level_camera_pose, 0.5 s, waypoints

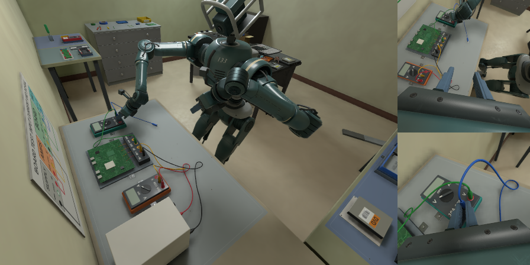R -409 651 843, -70 70 12, 17 0 99, 10. L 25 392 587, -47 76 46, 71 1 71, 46. Base. Camera 709, 4 66 75, 100 -6 0
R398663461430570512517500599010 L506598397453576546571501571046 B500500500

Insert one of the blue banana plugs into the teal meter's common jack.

R398666461430571512517500599000
